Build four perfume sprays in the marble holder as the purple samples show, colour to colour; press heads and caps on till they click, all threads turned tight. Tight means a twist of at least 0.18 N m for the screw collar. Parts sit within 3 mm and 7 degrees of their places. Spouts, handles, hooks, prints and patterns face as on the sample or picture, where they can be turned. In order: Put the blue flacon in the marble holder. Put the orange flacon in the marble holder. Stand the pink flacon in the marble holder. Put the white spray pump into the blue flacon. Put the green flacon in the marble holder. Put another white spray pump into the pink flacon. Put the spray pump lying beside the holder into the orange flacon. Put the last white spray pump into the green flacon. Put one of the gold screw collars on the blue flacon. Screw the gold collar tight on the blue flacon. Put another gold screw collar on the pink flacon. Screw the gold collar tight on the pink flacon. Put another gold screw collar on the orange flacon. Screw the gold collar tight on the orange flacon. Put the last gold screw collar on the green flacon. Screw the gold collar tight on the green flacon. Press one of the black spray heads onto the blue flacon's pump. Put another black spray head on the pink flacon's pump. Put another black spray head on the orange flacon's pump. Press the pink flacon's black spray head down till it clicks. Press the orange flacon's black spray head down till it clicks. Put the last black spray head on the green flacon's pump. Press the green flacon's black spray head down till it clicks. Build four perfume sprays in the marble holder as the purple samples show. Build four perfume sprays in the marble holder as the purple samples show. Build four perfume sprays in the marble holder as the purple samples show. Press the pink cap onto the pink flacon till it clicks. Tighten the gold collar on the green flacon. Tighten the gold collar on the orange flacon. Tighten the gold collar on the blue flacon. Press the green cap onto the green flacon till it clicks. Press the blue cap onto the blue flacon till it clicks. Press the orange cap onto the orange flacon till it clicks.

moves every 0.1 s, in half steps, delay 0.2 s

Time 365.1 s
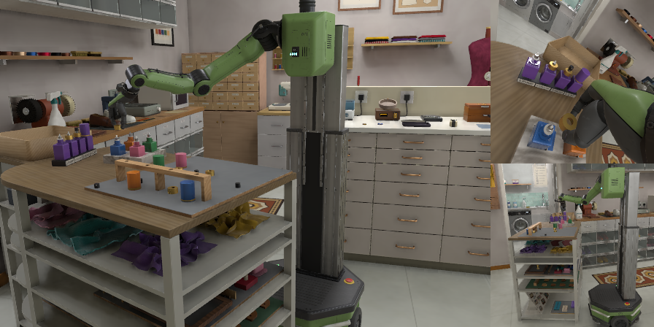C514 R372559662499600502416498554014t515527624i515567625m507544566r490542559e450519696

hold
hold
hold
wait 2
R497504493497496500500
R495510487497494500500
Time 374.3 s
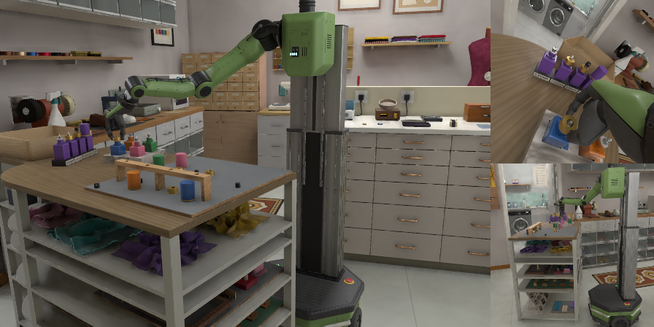C514 R371569658500600500411500546011t508528624i522563625m507544570r490542562e452521693

Rt502499500i498502500
Rt500496499i499505500
Rt499495499i500505500
Rt494497500i504503500
Rt488501500i511499500
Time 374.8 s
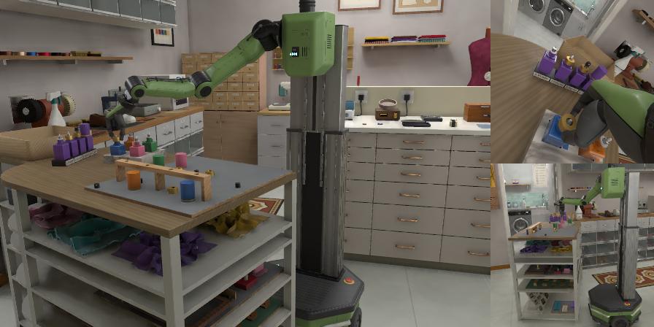C514 R371569658500600500411500546016t515525624i515567625m507544570r490542562e452521693

Rt485506500i515494500
Rt487509500i513492500
Rt495509500i504491499
Rt504512500i496489498
Rt510513499i492487497
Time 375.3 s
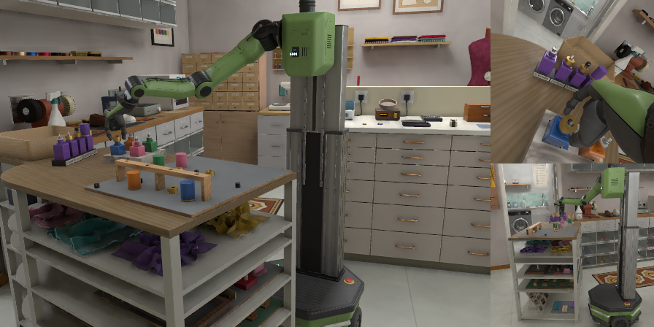C514 R371569658500600500411500546013t499527624i531564626m507544570r490542562e452521693

Rt512508500
Rt512507499
Rt512507499i494490496
Rt512508498i493490495
Rt512509497i492490495
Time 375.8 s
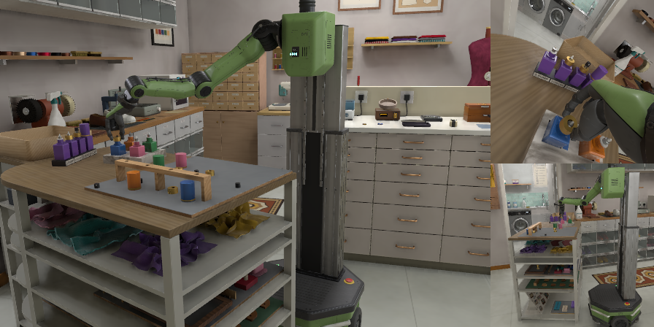C514 R371569658500600500411500546004t501533625i529560626m507544570r490542562e452521693

Rt513511496i493490495
Rt512512496i493489495
Rt512513496i495488496
Ri497487496
Rt503500500i497501500
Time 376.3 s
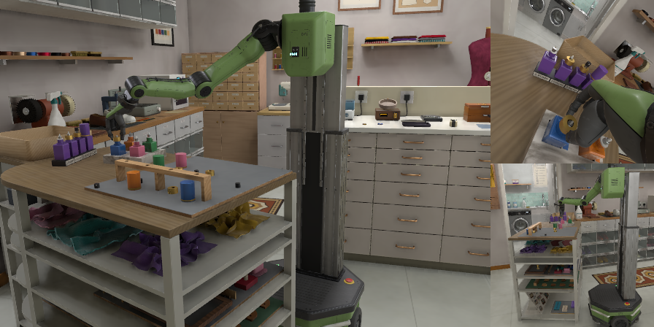C514 R371569659500600500411500546012t509527624i521564625m507544570r490542562e452521693

Rt500497500i498503500
Rt499495500i499505500
R500500500t497497500i502503500
Rt491500500i508500500
Rt486505500i514496500
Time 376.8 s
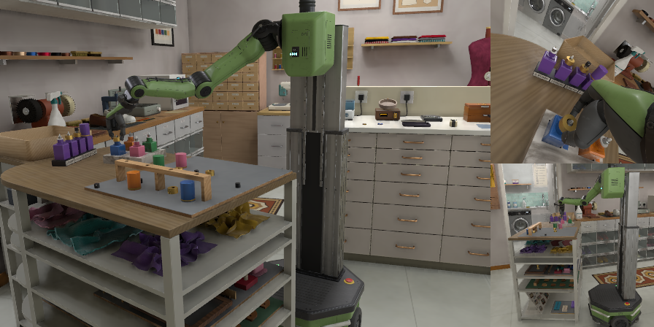C514 R371569658500600500411500546018t515524624i515568625m507544570r490542562e452521693

Rt485508500i514493500
Rt492509499i509492499
Rt501510499i500490498
Rt509513499i494487497
Rt511512499i492487497
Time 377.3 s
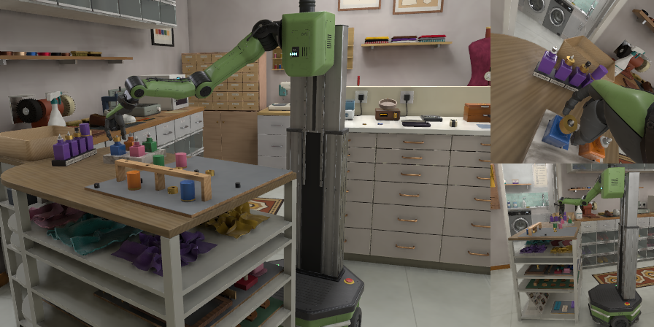C514 R371569658501600500411500546010t497529624i532563625m507544570r490542562e452521693

Rt511507500i493490497
Rt511507499i493490496
Rt512507499i493490496
Rt512509498i493490496
Rt513510497i493490495
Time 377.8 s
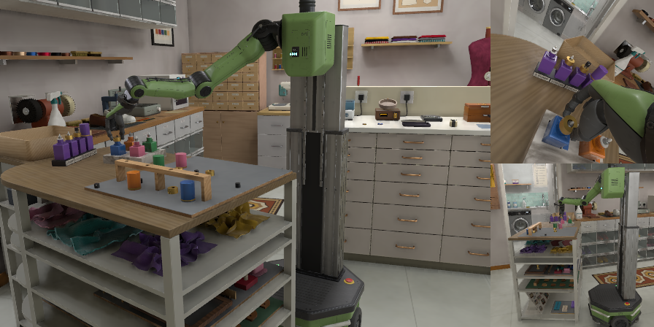C514 R371569658500600500411500546005t501532625i528560626m507544570r490542562e452521693

Rt513511496i494489495
Rt512513496i494488496
Rt511514496
Ri498487496
Rt501498499i498502499
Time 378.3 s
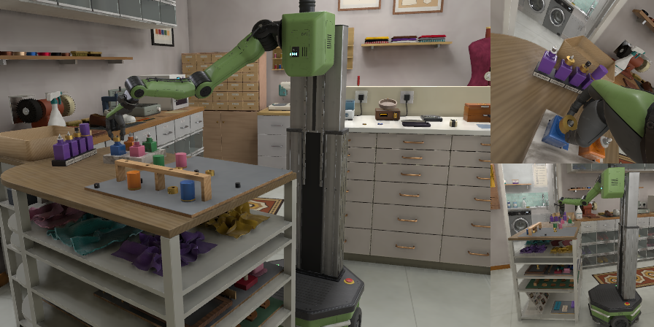C514 R371569659500600500411500546013t510527625i519564625m507544570r490542562e452521693

Rt499495499i499505499
R501500498t498496500i501505500
Rt493498500i506502500
Rt487502500i512498500
R500500500t485507500i515493500
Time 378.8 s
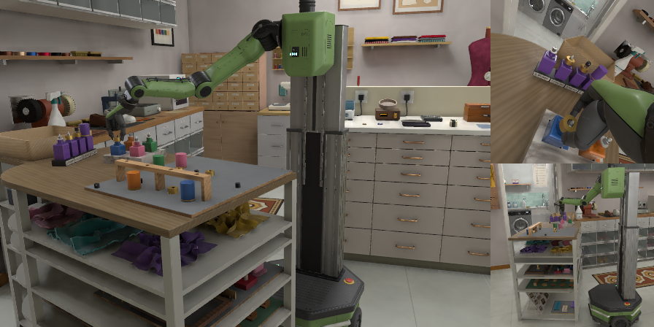C514 R371569658501600500411500546019t515523624i515569625m507544570r490542562e452521693

Rt489509500i511492500
Rt497510500i503491500
Rt506512499i496489498
Rt510513498i492487496
Rt512508500
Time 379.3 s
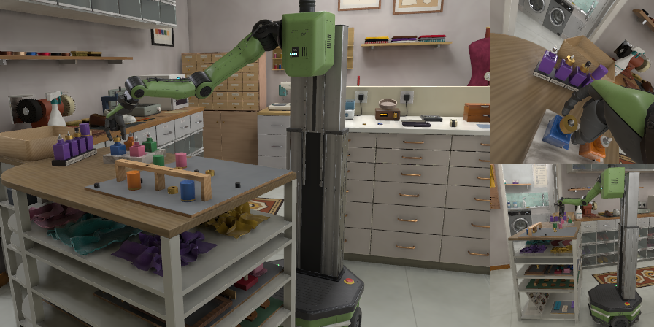C514 R371569658501600500411501546007t498531624i532561625m507544570r490542562e452521693

Rt511506500i493490497
Rt512507499i494490496
Rt512508498i493490496
Rt512509497i493489495
Rt512510496i493489495
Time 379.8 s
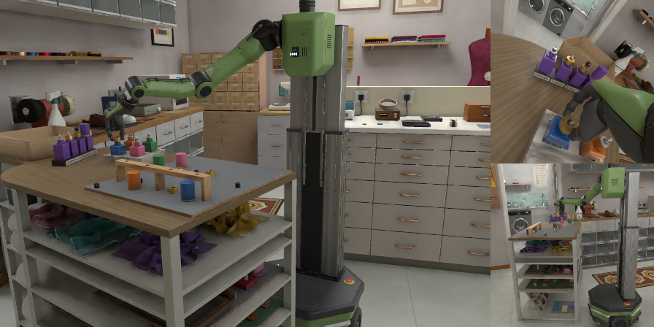C514 R371569658500600500411500546006t502532625i528561626m507544570r490542562e452521693

Rt512512496i494488495
Rt511514496i495488496
Rt510515496
Rt503500500i498501500
Rt500496500i499504500
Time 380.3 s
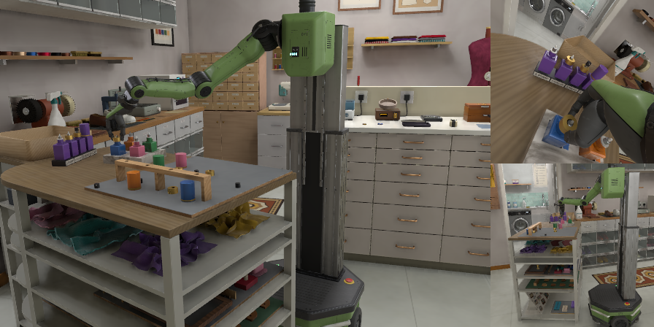C514 R371569658500600500411500546013t512527624i517564625m507544570r490542562e452521693

Rt499495500i500505500
R500500500t496497500i504503500
Rt490501500i510500500
Rt485505500i514495500
Rt486508500i513492500
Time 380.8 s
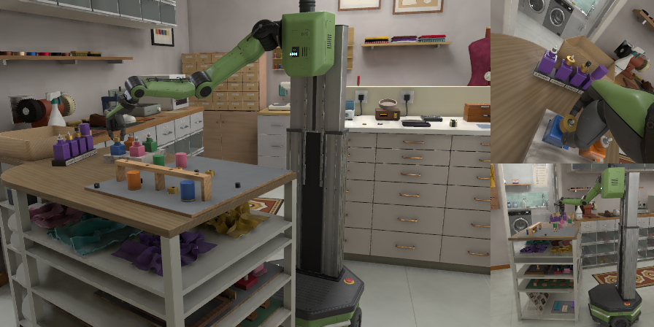C514 R371569658501600500411500546020t514522625i516570625m507544570r490542562e452521693

Rt493509499i506491499
Rt503511499i498490498
Rt510513499i493487497
Rt510512498i492487496
Rt511507500i493490497
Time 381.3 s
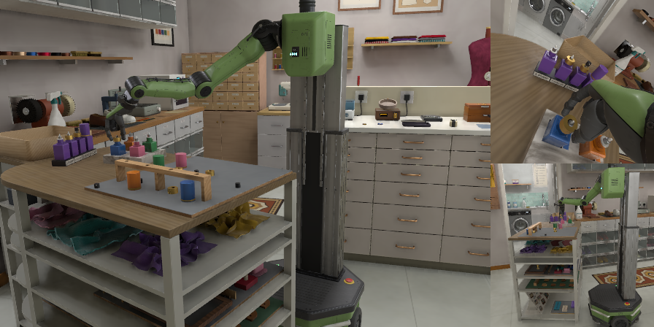C514 R371569658501600500411501546004t498533624i531559625m507544570r490542562e452521693

Rt512507499
Rt513507499i494490496
Rt512509497i493490495
Rt513510497i493490495
Rt512512496i493489495
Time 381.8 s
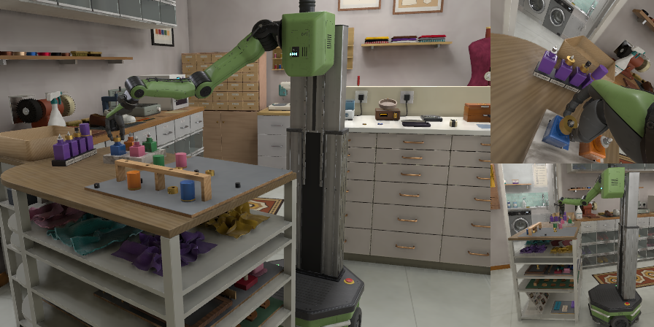C514 R371569658500600500411500546007t503531625i527561626m507544570r490542562e452521693

Rt512513496i495488496
Rt511514496i496487496
Ri498487496
Rt501498500i498503500
Rt499495499i500505500
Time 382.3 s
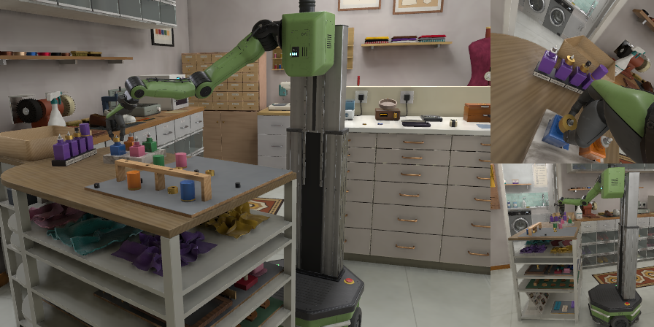C514 R371569659500600500411500546013t514527624i517565625m507544570r490542562e452521693

Rt497496500i502505500
Rt492498500i507502500
Rt486503500i513497500
Rt484507500i514493500
Rt490509500i510492500
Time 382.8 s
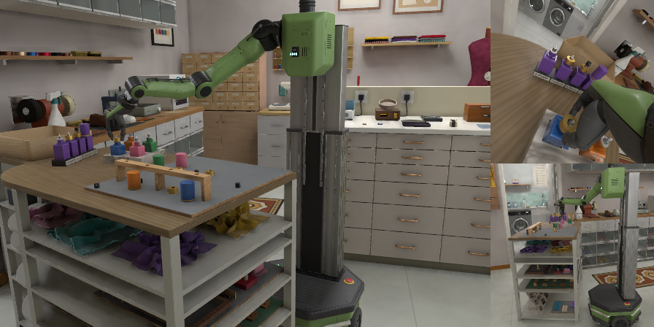C514 R371569658500600500411500546020t512522624i518570625m507544570r490542562e452521693

Rt499510500i501491499
Rt508513499i495488497
Rt511513498i492486496
Rt512507499i494490497
R502500501i494490496
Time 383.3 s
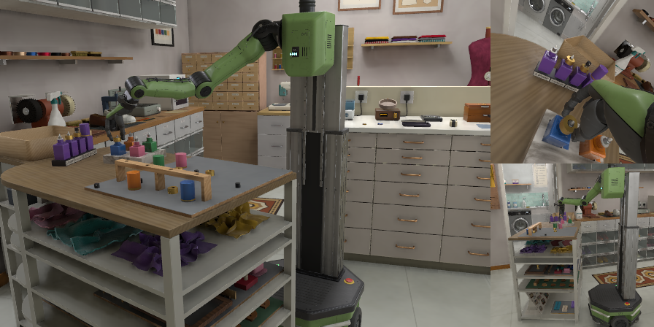C514 R371569658501600500411501546003t499534624i531559625m507544570r490542562e452521693

Rt512507499i493490496
Rt512509498i493490496
Rt512510497i492490495
Rt513511496i493489495
Rt513512496i494489495
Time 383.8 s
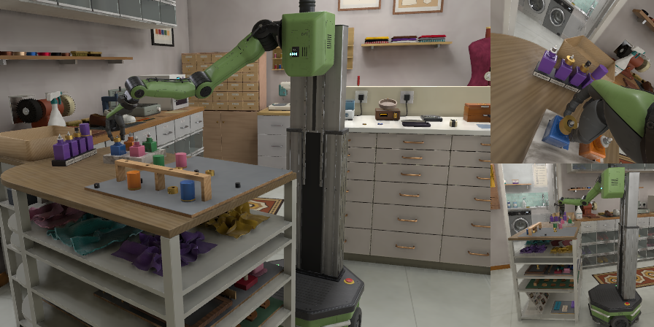C514 R371569659500600500411500546008t504530625i526561626m507544570r490542562e452521693

Rt511514496i495488496
hold
Rt501499499i497502500
Rt500496499i500505500
Rt499495500
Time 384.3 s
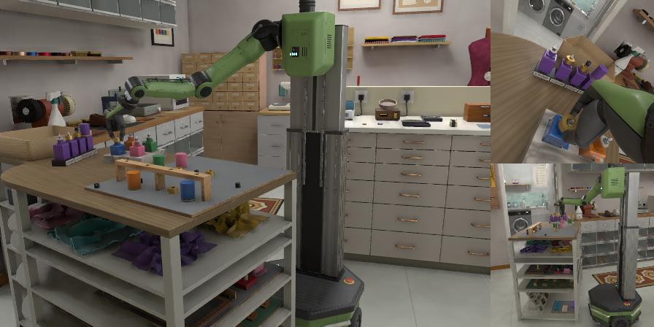C514 R371570659500600500411500546013t515527624i515565625m507544570r490542562e452521693

Rt495497500i505503500
Rt489501500i511499500
Rt485506500i515494500
Rt486508500i512492500
Rt495509500i505491499
